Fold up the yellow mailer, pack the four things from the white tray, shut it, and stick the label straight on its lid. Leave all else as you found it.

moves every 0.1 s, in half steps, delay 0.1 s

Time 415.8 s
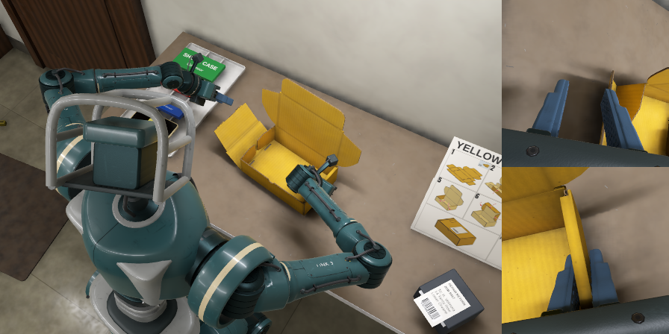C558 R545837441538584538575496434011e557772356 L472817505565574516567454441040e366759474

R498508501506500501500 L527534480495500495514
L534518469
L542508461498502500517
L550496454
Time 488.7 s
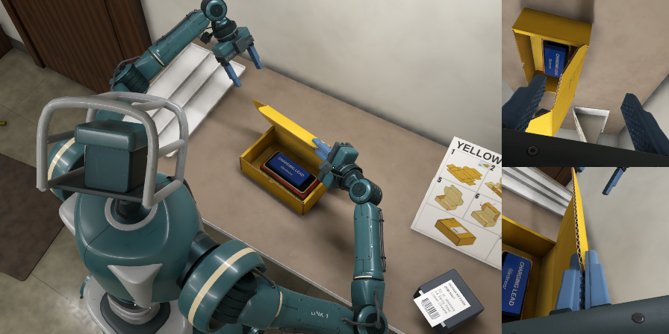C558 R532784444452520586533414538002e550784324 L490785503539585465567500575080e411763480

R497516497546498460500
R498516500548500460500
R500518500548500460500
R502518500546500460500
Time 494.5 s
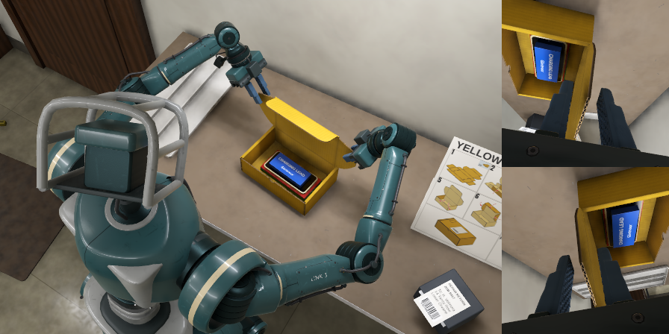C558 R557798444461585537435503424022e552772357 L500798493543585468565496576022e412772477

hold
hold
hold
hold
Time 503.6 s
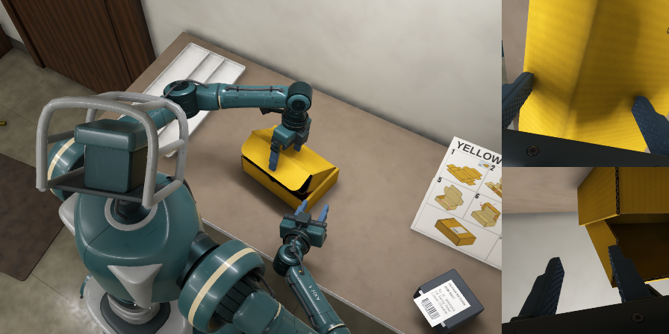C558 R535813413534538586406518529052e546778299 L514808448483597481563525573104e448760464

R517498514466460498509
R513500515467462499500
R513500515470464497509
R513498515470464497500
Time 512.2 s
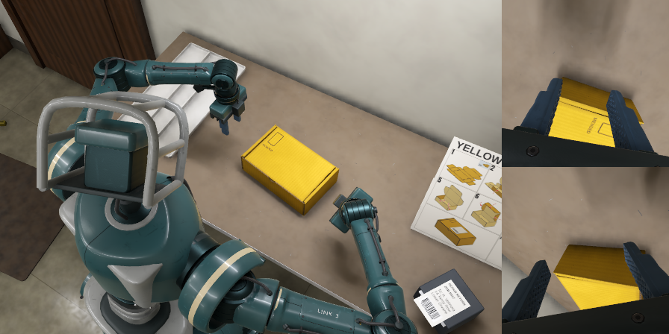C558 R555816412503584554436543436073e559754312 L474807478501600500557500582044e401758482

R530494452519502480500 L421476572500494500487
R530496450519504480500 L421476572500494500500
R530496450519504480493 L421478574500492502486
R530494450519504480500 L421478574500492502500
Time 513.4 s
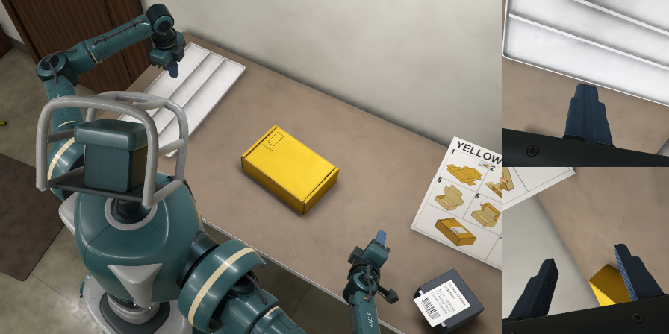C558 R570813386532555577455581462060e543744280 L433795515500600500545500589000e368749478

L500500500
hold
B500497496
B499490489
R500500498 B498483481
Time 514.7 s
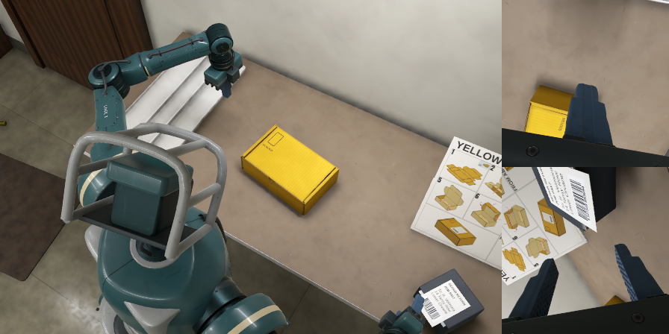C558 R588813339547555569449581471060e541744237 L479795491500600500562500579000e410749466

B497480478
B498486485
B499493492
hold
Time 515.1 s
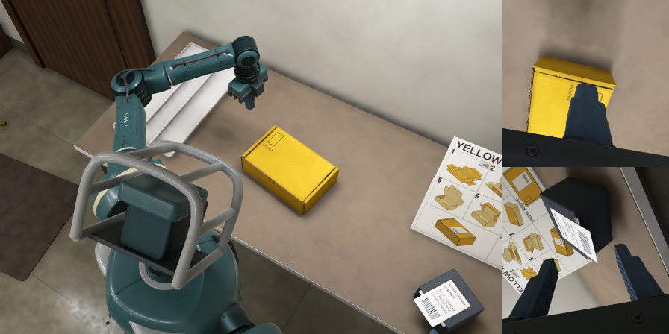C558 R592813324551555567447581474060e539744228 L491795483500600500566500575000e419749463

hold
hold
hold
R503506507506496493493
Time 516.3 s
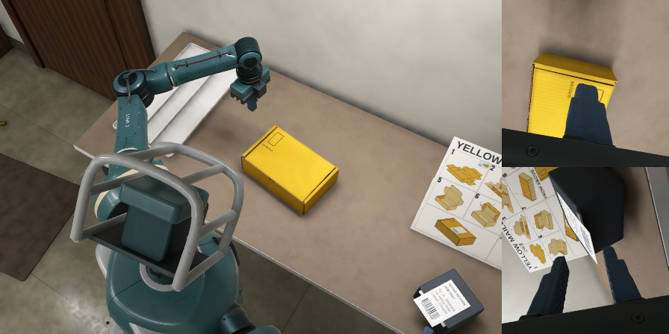C558 R593820332551527582472595485030e548756236 L492795482500600500567500575000e419749462

R510518544512490484500
R516512539506496491500
R518508535
R517506531500500498500
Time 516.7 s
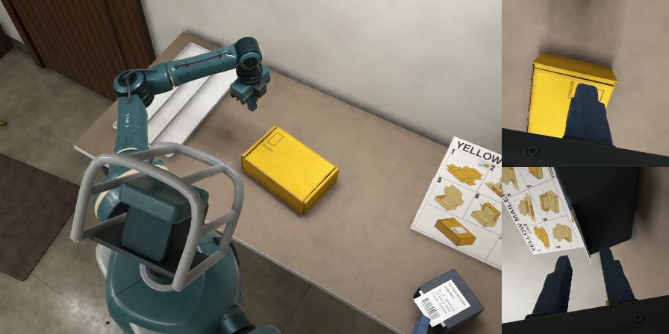C558 R596823340548516586482598492030e552762242 L492795482500600500566500575000e419749462

R515502524
R511502515500500500470
hold
hold
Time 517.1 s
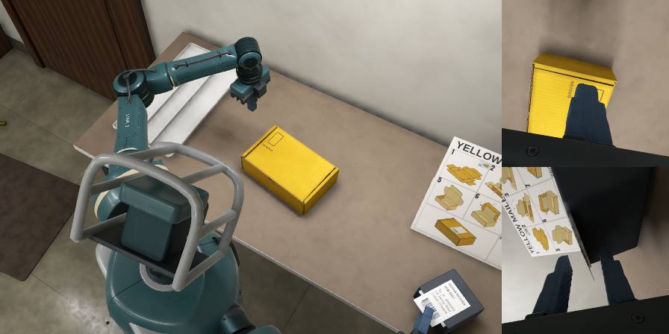C558 R599824345548515587483598492030e554765246 L492795482500600500566500575000e419749462

hold
hold
hold
hold
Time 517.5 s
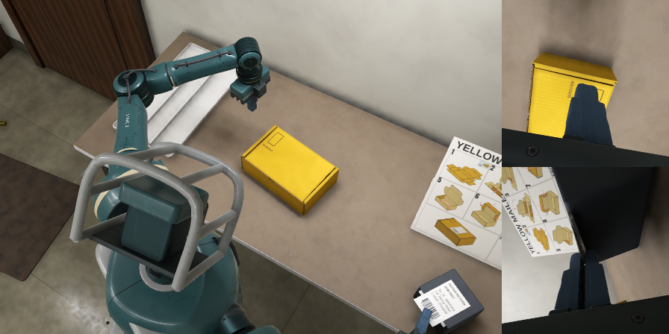C558 R599823345548514587484598493001e554765246 L492795482500600500567500575000e419749462

hold
R500502500
R500494502
R501480502
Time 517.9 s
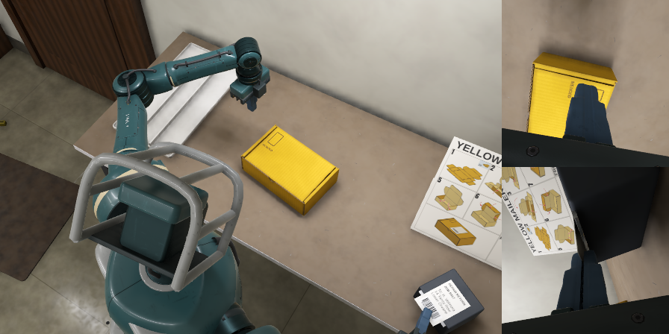C558 R599823345548514587484598493000e554765246 L492795482500600500567500575000e419749462

R503468503
R503460503e498478489
R501454502e497470485
R497448505
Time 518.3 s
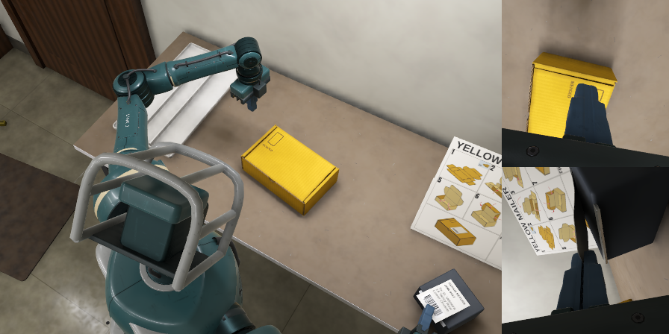C558 R599816346548515586483598492000e554760243 L492795482500600500566500575000e419749462

R489450512500498500500
R474458531500496500500
R458472550500494500500
R443486569500492500500
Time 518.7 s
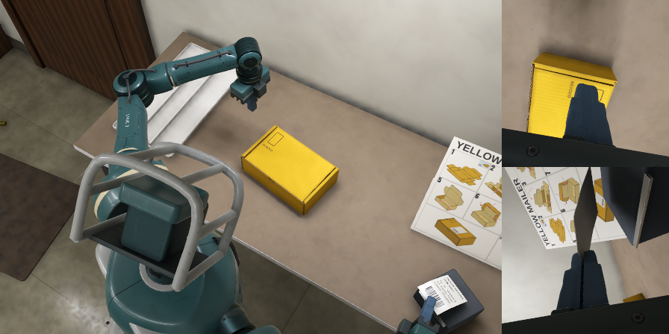C558 R597807349547516587483598492000e553757241 L492795482500600500567500575000e419749462

R434496579500490500500
R429500584500490500500
R427500584500490500500e531524561
R427500584500490500500e533522569
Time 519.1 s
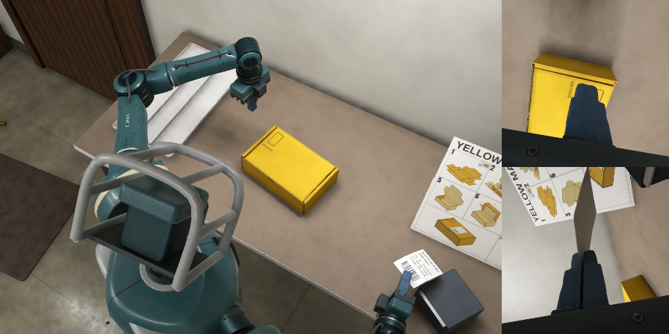C558 R584806365541516590483598490000e557762249 L492795482500600500566500575000e419749462

R429500584500490498500e530526575
R429502584500490500500e525528578
R429500584500490500500e520526583
R429500584500490500500e516524588
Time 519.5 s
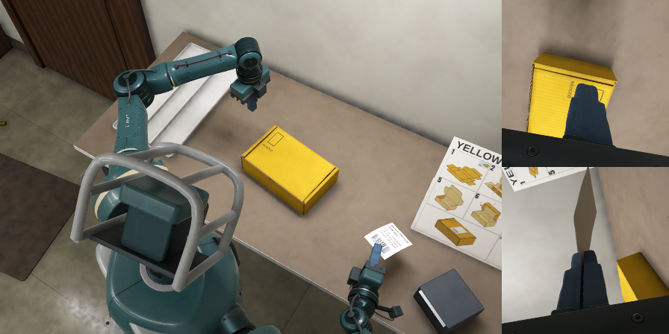C558 R566806385534516593484598489000e565769269 L492795482500600500567500575000e419749462

R429500584500490500500e512524591
R429500584500490500500e505524592
R429500582500492500500e499522592
R429500582500490500500e492520595
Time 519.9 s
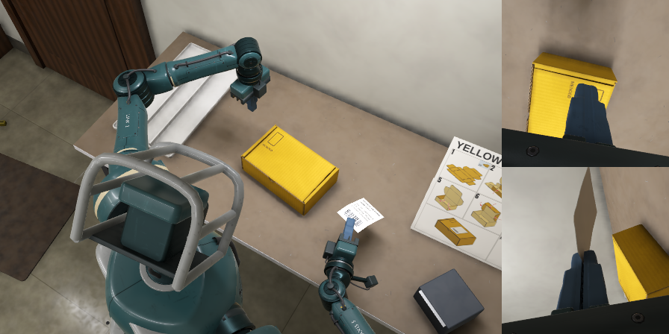C558 R553806401528516595485598488000e566773284 L492795482500600500567500575000e419749462

R427502584500490500500e488518594
R429500584500490500500e482516594
R427500582500490500500e476512593
R429498582500490502500e469510589
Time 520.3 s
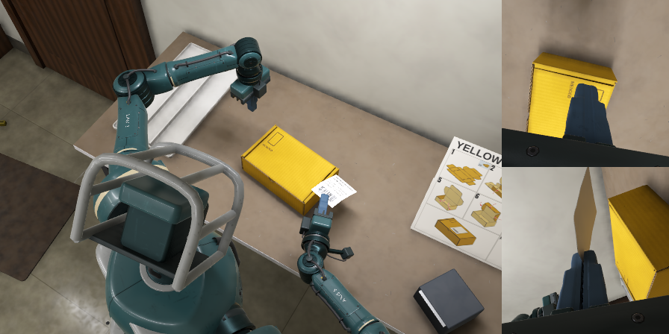C558 R538806419521515597486598487000e563777304 L492795482500600500567500575000e419749462

R429500582500490502500e463508586
R432502579500492500500e460508581 L505504497
R438506570500492500500e458508572 L512508493
R453512553500494500500 L528516484
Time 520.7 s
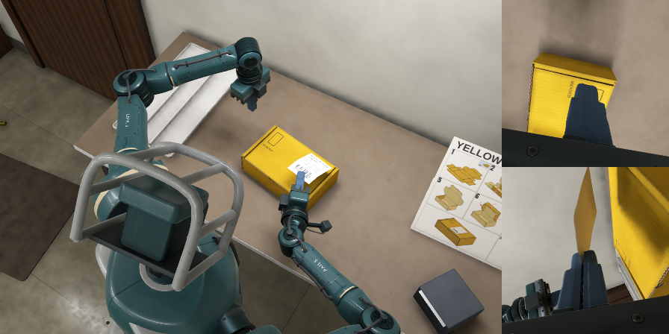C558 R521806438514515598487598487000e554779326 L492795482500600500567500575000e420749462

R469518534500496500500 L547524474
R484526515 L564536462
R495528505 L576544456
R498532500 L571540461
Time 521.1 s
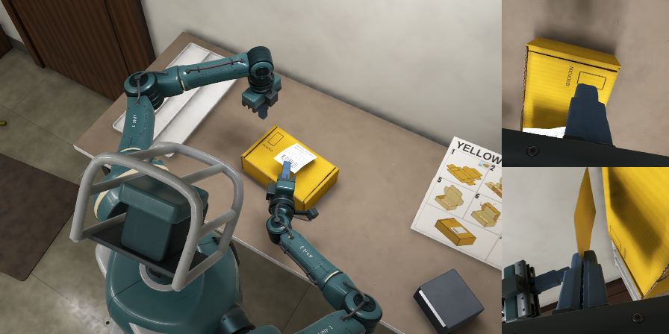C558 R516810444511515598487598486000e549782330 L501800477500600500567500575000e427752463

R499530498 L557530468500500500500
R495528495 L534520479
R497526495 L517512488
R495526495 L507504497
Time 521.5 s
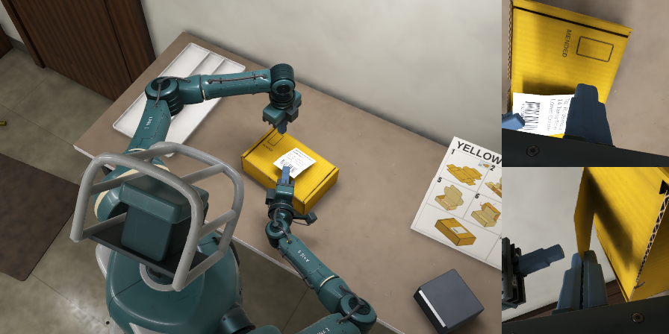C558 R515816444511515598487598486000e547786329 L513807470500600500567500575000e438756462

R497522497
R499516498
R499510498e501498502
R500506498e503496503
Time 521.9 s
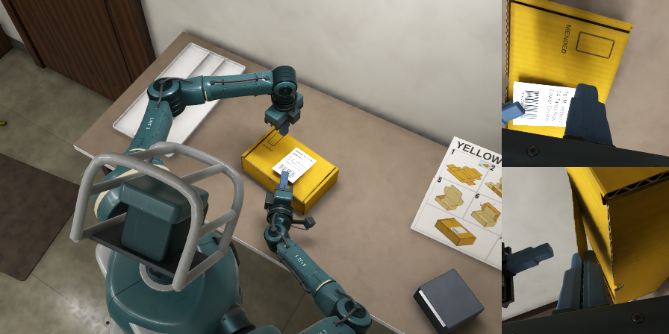C558 R514820443511515598487598486000e545789328 L514808470500600500567500575000e439756462

Re502498500
R500500500498500500500
R500500500
hold
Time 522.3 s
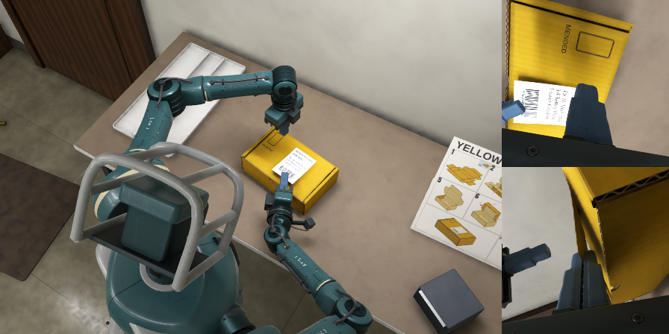C558 R514821443511515598487598486000e545788329 L514807470500600500567500575000e439756462

hold
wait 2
L498500501
hold
hold
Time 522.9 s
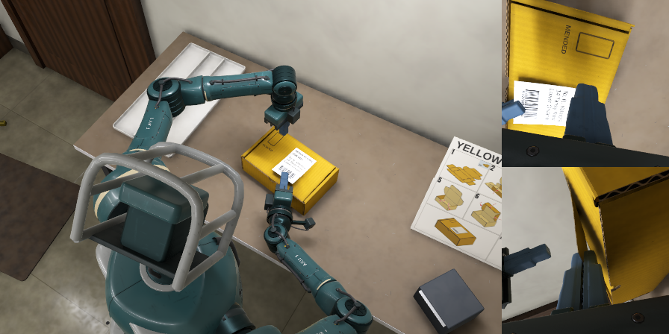C558 R514821443511516598488598486000e545788329 L514807470500600500567500575000e439756462

hold
L522518485
L545536467
R500500500 L558546456
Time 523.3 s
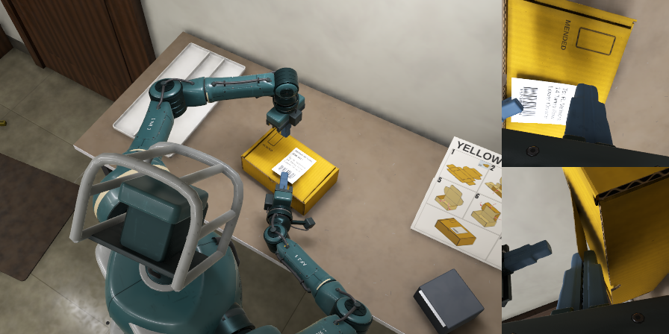C558 R514821443511516598488598486000e545788329 L517810468500600500567500575000e440757462

L560548456e555516484
L545544467500500500500
L527536482
L510530492
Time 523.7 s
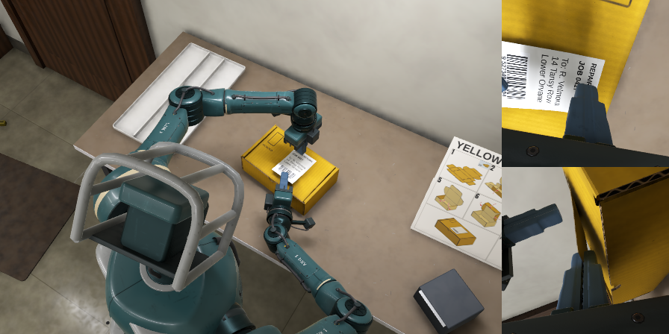C558 R514821443511516598487598486000e545788329 L527819460500600500567500574000e451760459

L503526497
L500522500
R500500500500500500515 L500520500
hold
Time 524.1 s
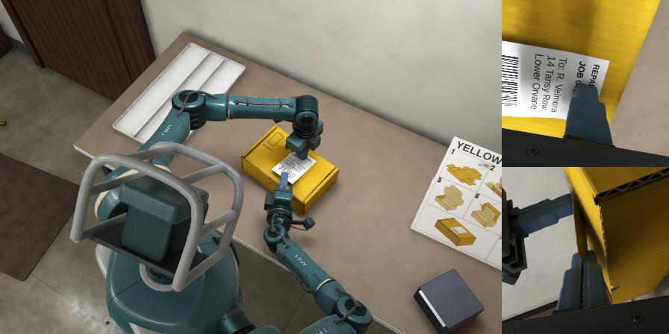C558 R514821443511516598488598486000e545788329 L528824459500600500567500574000e453763457

hold
hold
R496504499
R488500489
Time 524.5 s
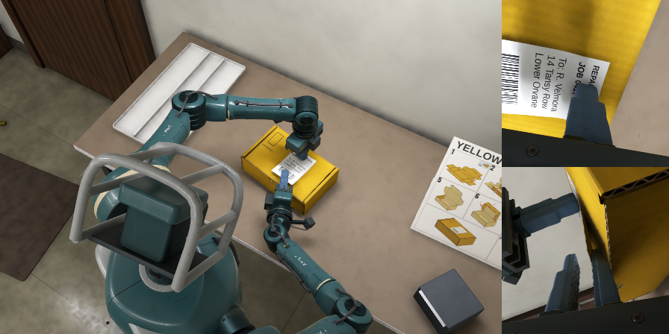C558 R514821443511515598488598486015e545788329 L528824459500600500567500574000e453763457

R478496478
R472494469
R469492466
R472492469
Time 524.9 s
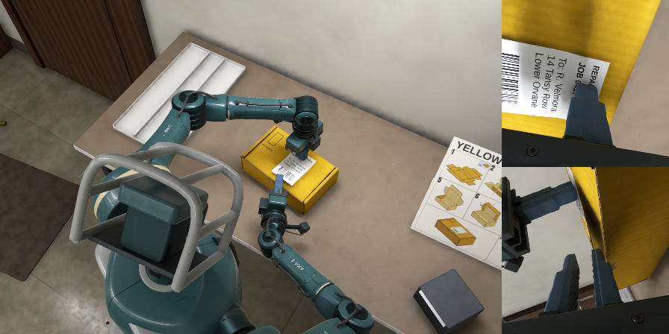C558 R509819438511516598488598486015e546788327 L528824459500600500567500574000e453763457

R479492477 L500506500
R489496487 L499496498
R497498493502500500511 L497484495
R503492486 L492480492
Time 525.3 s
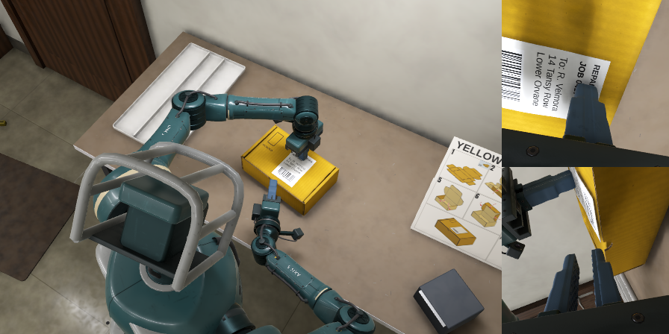C558 R506818434511516598487598485016e547790325 L528824459500600500567500574000e453763457

R508486473500500500521e520488484 L489484487
R512482466 L485494484
R513480462500500500519 L483500484
R512480460 L483500484
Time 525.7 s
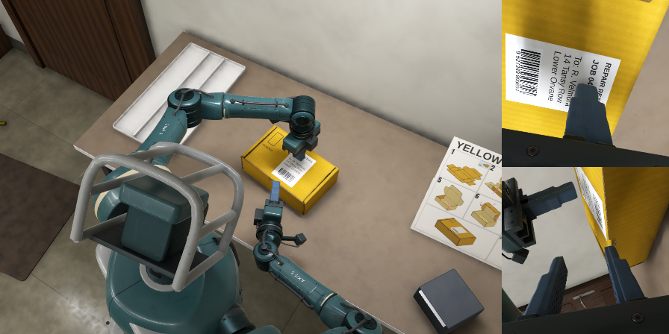C558 R508815428511516598487598486045e550788321 L525821456500600500567500574000e450762458

R511480462500500500511 L486500482
R509484471 L489508487
R507490481 L492516490
R504496491 L495522495
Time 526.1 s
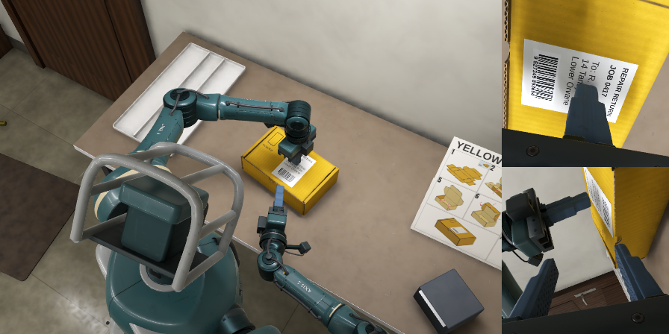C558 R510811421511516598487598486060e555786315 L522822453500600500567500575000e447763459

L497518497
L497500497
R503498497 L496484493
R517488479e517486479 L489480487
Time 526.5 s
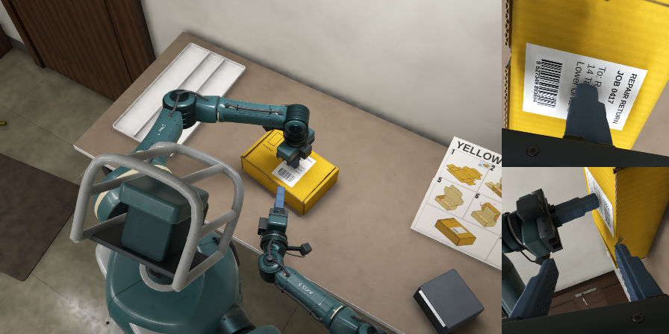C558 R510811420511516598487598486060e555786313 L521823452500600500567500574000e446764459

R534476459e531472456 L482484481
R547470441e538464435 L477494474
R549468440e535462428 L476502472
R537476457 L482512479
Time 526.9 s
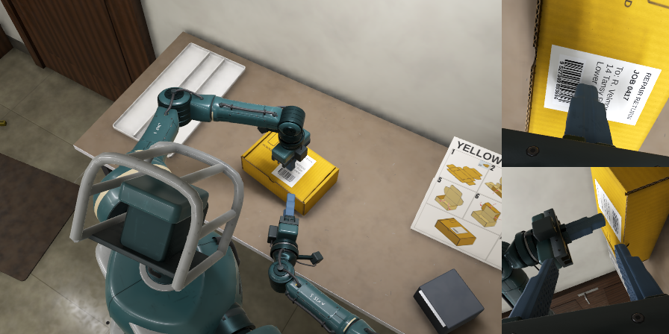C558 R518806410511516598487598485060e561781305 L517821447500600500567500574000e444763460

R519488482 L490520489
R505496495 L495524497
L498520500
R500500500 L500512500
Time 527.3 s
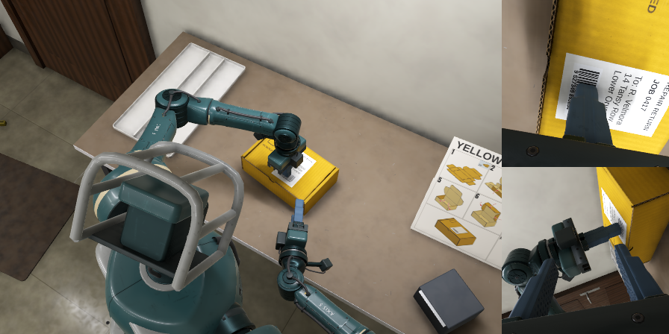C558 R521803406511516598487598486060e564777298 L515825445500600500567500574000e441764460

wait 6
R501500502
hold
hold
hold
L496492501
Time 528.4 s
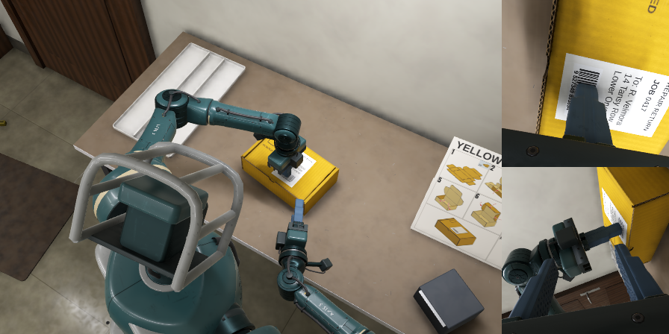C558 R521803406511516598487598486060e564777298 L515825445500600500567500574000e441764460

L491472504500500500511
L481454512500500500500
L469452517500500500524
L457460525
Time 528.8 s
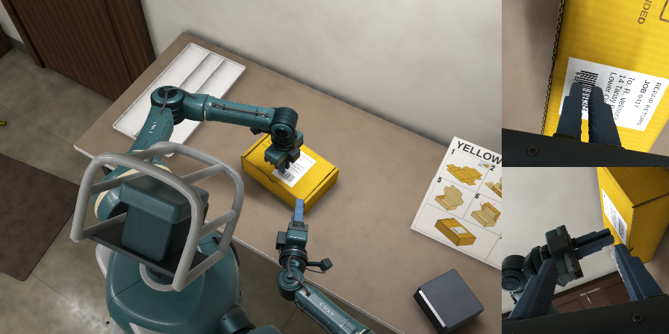C558 R521803406511516598487598486060e564777298 L511817448500600500567500575017e437761461

L450466529500500500519
L447470533
L447472533500500500517
L447472533
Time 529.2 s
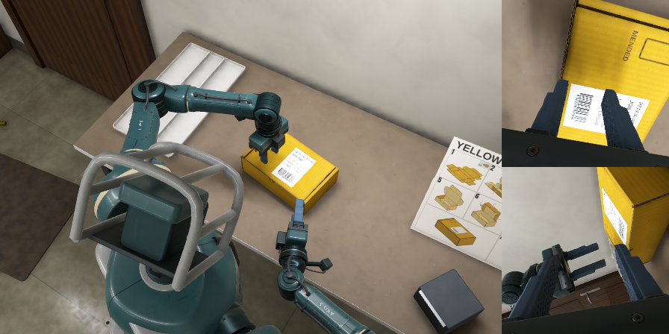C558 R521803407511516598487598486060e564777298 L500811454500600500567500575045e425757462

L445472532500502502518
L445470532
L448472531500500500518
L450472531
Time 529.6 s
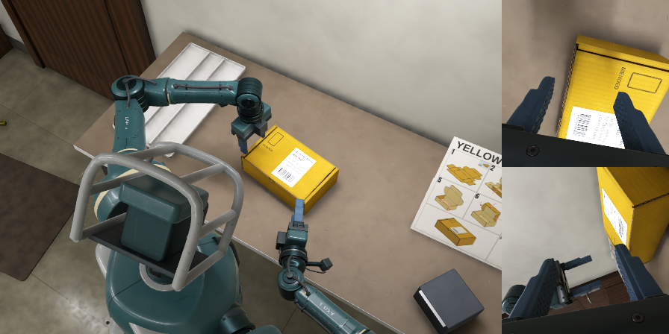C558 R521804407511516598487598486060e564777298 L490805460500600500567500574067e417753461

L452476530500500500509
L462480522
L474486514
L486494507
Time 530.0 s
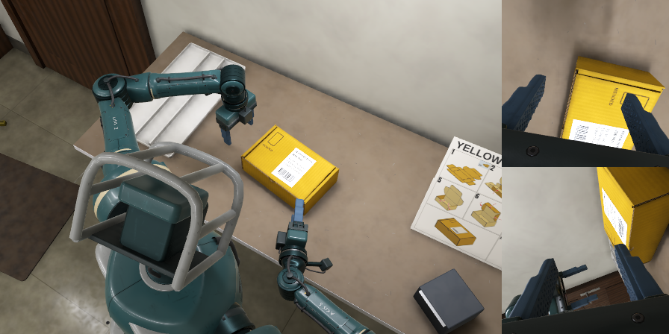C558 R521804407511516598487598486060e564777298 L481801465500600500567500574080e407749459

hold
hold
L500500500
hold
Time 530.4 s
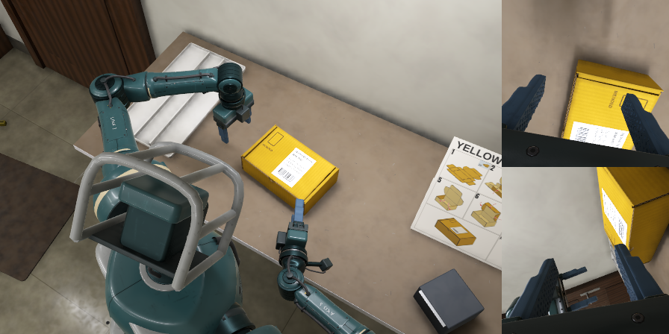C558 R521804407511516598487598486060e564777298 L480800466500600500567500574080e405748459

hold
hold
hold
hold
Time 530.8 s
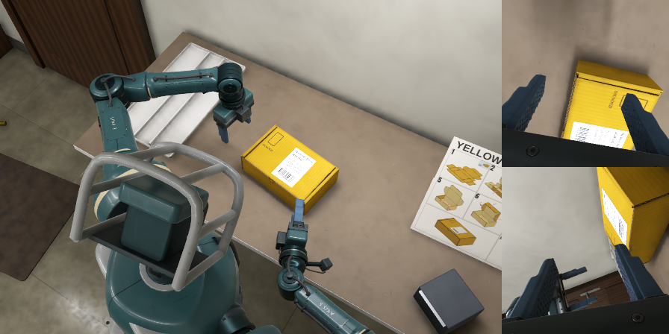C558 R521804407511516598487598486060e564777298 L480800466500600500567500574080e405748459

done
